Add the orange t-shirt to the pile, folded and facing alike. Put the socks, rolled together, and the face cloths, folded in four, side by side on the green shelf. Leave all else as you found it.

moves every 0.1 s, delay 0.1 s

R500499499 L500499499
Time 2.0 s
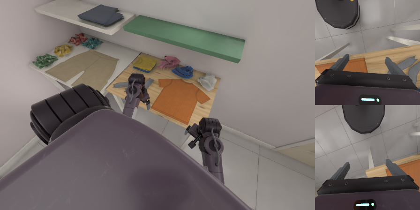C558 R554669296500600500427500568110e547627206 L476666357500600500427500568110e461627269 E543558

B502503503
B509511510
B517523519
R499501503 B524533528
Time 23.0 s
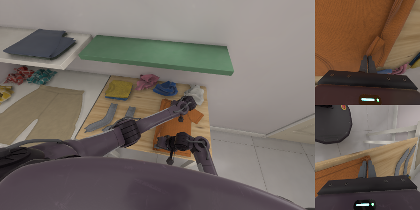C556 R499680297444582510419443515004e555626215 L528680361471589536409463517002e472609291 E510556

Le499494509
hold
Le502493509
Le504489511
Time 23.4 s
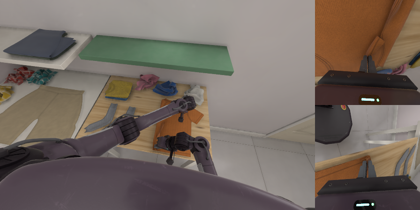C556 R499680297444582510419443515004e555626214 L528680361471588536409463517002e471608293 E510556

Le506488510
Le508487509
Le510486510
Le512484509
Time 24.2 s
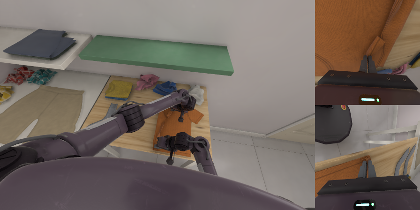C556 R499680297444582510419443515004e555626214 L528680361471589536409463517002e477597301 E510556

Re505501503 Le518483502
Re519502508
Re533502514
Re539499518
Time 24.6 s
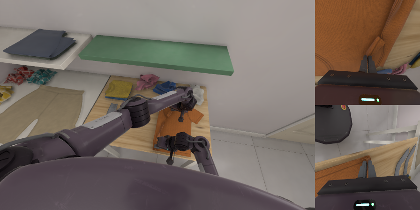C556 R499680297444582510419443515004e559627216 L528680361471589536409463517002e483590303 E510556

Re539497520
Re538495521
Re535493523
Re533490524
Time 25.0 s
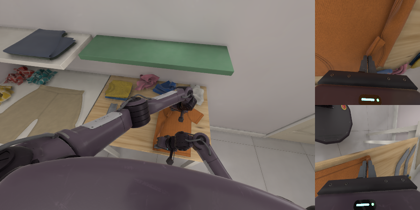C556 R499680296444582510419443515004e576625223 L528680361471589536409463517002e482590303 E510556

Re530488525 L498499499
Re528487526
Re525486527
Re523485527
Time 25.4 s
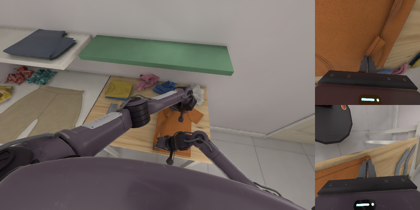C556 R499680296444582510419443515004e589620233 L528680361471589536409463517002e482590303 E510556

Re520484528
Re517483528
Re515482527
Re513481527
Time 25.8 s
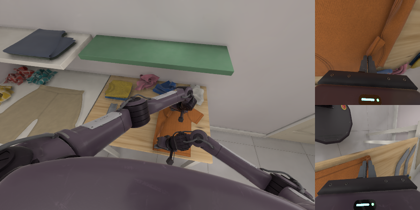C556 R499680296444582510419443515004e599613245 L528680361471589536409463517002e482590303 E510556

R498499499e510481527
Re508480527
Re506479527
R500500499500499499517e503484522 L499499499500500500519
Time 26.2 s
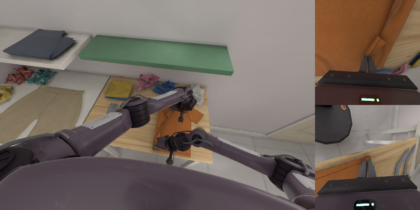C556 R499680296444582510419443515004e603605256 L528680361471589536409463517002e482590303 E510556

R500500499500500497500e499492514 L499499499500500499500
R499499499500500496500 L499499498499500497500
R499499499499500495500 L498499498499500497500
R499500499499500494500 L499499499499499497500
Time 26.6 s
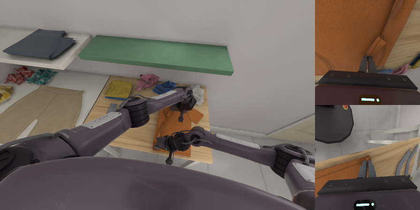C556 R499680296447584510417446515004e604600263 L528680361473589535408465517011e481591303 E510556

R499500499499500494500 L500500499498499496500
R500500499499500493500 L501500498498500495500
R501500499499500492500 L500500498499500495500
R501500499498500492500 L500500498499499496500
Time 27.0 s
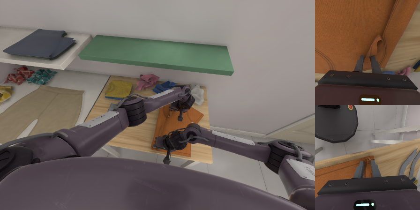C556 R499680296455589508412454516021e600601266 L529681361478592533406471518021e478591304 E510556

R501500499498500491500 L502500498498499496500
R503501499499500490500 L503501498498500495500
R505503499499500490500 L504502497498500494500
R506504498498500489500 L505501495498500494500
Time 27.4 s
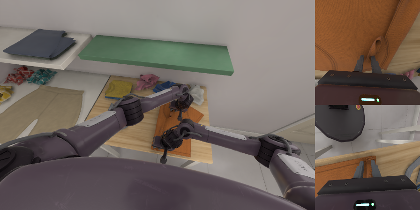C556 R501681296467594506407467517021e595601271 L530681361483594531404477517021e475592305 E510556

R507503497497500489500 L506500494498500495500
R509502497498500490500 L508501493499500495500
R511501497499500493500 L510500492499500496500
R514500497500500495500 L510499490499500497500
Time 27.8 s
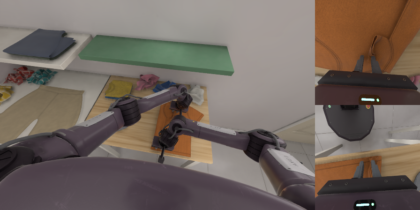C556 R504682295482598503403482518021e588602276 L534682358491596528403486518021e473594305 E510556

R516500496499500496500 L512499488500500497500
R517500495499500496500e506494502 L511499488500500496500
R517499496500500496500e506491505 L509498488499500496500
R517495497501500495500e505490506 L507494487498500496500e500499501
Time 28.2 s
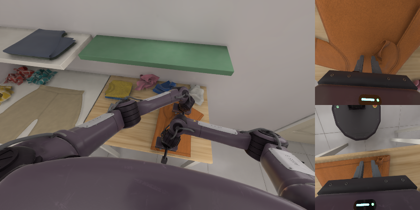C556 R511683294489599502402489518021e590600276 L538682354496596527402491518021e472595304 E510556

R517487499502500493500e503490507 L506486486496500496500
R519482500502500493500e504486509 L503480488496500496500
R521481500502500495500e508477513 L500479488496500497500
R525483502503500496500e515472511 L497481489497500498500
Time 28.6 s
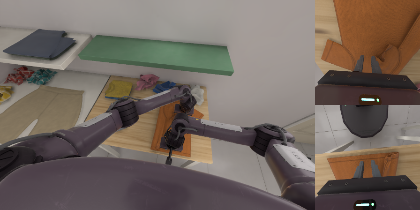C556 R519678293498600505402497518021e592595279 L542677349502597523402498518021e470596305 E510556

R529485504503500497500e522475502 L495484491497500499500
R531486506503500499500 L493486491
R534487508503500500500 L490487492498500501500
R536489509503500499500 L488488493
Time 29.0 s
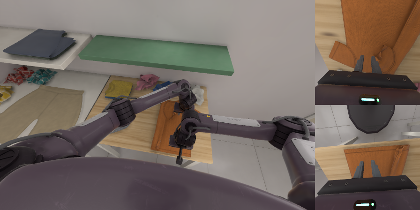C556 R532671295501600509402500518021e602585280 L540670345504598519402500518021e467596306 E510556

R536490511503500499500 L487488494498500501500
R536491512 L485490496e491492509
R537491512502500499500 L485491497499500500500e486482516
R536492513503500499500 L484493497499500500500e485479517
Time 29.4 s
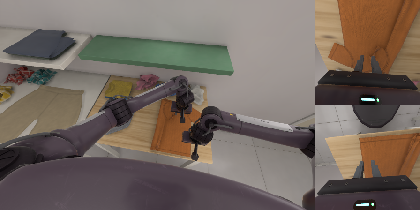C556 R548667300502599513402500518021e614578270 L534665343503599516402500518021e463596308 E510556

R534493512 L484494497498500500500e486482514
R532495511502500500500 L484495497e488487510
R530495511 L485495498499500500500e489490507
R522496508 L489496498e493493505
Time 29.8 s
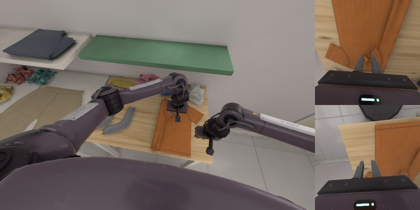C556 R564664306502599516402500518021e623572259 L528662342503599515402500518021e455588314 E510556

R509498503501500499500
hold
hold
hold
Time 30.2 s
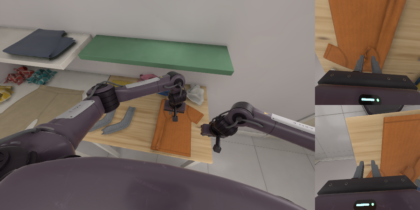C556 R570663308503598517402500518021e625570256 L525661342503599514402500518021e453586315 E510556

hold
R498499498
L498499499
hold
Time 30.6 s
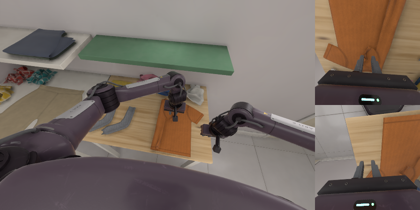C556 R570663308503598517402500517021e625570256 L525661342502599514402500518021e453586315 E510556

hold
L499500499
hold
hold
hold
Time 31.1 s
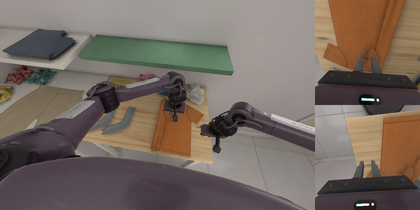C556 R570663308503598517402500518021e625570256 L525662342503599514402500518021e453587315 E510556

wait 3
R504500509500500501508
R509501520499500501500
R512503528499501501500
R513505533499501502500
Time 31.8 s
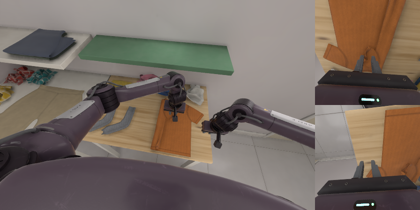C556 R573664314502599516402499518023e625570257 L525662342503599514402500518021e453587315 E510556

R513507537499500502500
R511509539499500502500
R509511539498500502500
R507512538498500502500
